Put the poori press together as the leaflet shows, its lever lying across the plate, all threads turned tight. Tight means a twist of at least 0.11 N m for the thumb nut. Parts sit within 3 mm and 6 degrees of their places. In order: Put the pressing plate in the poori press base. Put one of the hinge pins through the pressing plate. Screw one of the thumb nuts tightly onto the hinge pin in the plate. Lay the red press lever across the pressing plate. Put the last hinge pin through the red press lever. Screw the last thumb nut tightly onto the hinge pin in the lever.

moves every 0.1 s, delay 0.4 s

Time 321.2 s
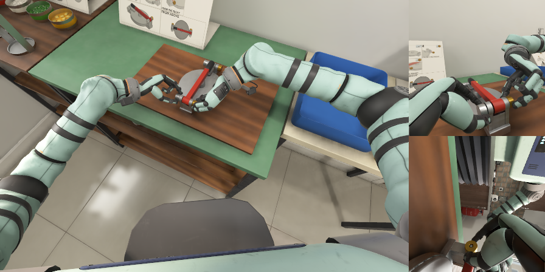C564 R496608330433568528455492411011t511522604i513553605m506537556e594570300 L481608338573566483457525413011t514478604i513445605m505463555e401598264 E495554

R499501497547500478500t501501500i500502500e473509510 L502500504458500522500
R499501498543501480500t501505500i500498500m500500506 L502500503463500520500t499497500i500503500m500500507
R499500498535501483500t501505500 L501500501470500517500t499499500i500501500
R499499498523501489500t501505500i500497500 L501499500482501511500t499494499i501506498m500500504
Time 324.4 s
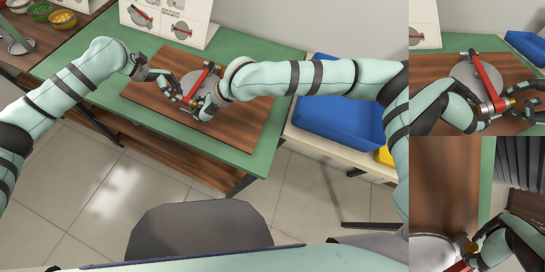C564 R496609330454553572468565431014t512520604i513556605m506537559e592557305 L481609339552560439459455420013t513479604i513443605m506463562e404575287 E495554

R501498499488501505500t500507499i501495498m500500499 L501498497513500495500t500496499i501505498m500500499
R500496500471500513500t500511498i501491497m500500497 L499497496527500487500t501490497i502510496m500500497
R500495501461500518500t501513497i502488496 L498496495536500482500t502487496i502512496
R502495502455500521500m500500497e529482492 L498496494541500479500m500500497
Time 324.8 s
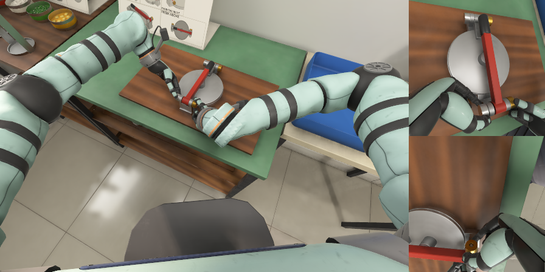C564 R496609330463515592489597480013t513520604i513554605m505537562e580565308 L481608339540533414477413456011t513477604i513445606m506463562e425563300 E495554

R503495504453500523500t501513497m500500497e524497489 L498497494542500478500m500500497e470548454
R502495506454501524500t502514496i501491497e515522487 L498497494542500478500t500489497i502512496
R502495506456501524500t502513497i501492498e505537487 L499498494541500479500t499490498i501511497m500500498
R502497505462500521500t501505499i501495499 L499499495535500482500t500496499i501505499m499500500
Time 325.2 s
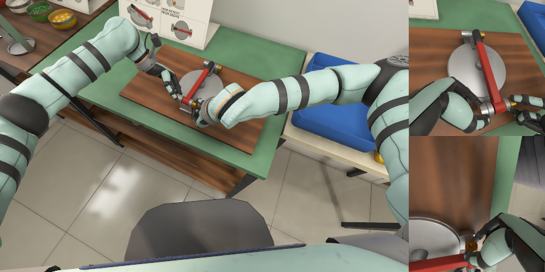C564 R496609329461536585477586454009t513523604i513552605m505537560e588558307 L481609339545550426468432435009t513476604i513447605m506463561e410572291 E495554

R502498504470500517500t499498500i500499499m500500501 L498500496528499485500t501500500i500499500m500500501
R500498501488500507500t500497500i500499499e494521495 L499500498511499494500t501501500
R499499498511500496500t500497500i500500499 L501500500490500504500i500499500
R499500496528500487500t500498500 L503499502474500512500
